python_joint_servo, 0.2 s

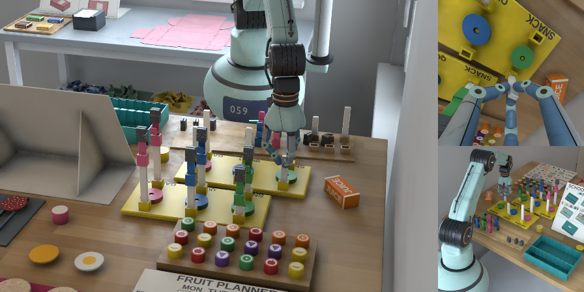R joints -17 43 71 -1 58 -72, 583 187 93, 1 3 -100, 1 100 3, 7, tips 0 -10 145, 11 6 145, -10 6 146. Torso joints 291. Base. Camera 1990 338 862, -87 -19 -46, -22 98 1
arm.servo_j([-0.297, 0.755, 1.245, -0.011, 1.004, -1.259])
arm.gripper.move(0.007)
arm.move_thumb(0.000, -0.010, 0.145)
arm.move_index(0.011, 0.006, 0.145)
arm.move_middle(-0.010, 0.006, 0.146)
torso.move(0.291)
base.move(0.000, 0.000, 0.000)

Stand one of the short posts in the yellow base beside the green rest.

arm.servo_j([-0.296, 0.767, 1.246, -0.012, 0.992, -1.259])
arm.gripper.move(0.000)
arm.move_thumb(0.000, -0.001, 0.141)
arm.move_index(-0.003, 0.000, 0.137)
arm.move_middle(0.004, -0.001, 0.138)
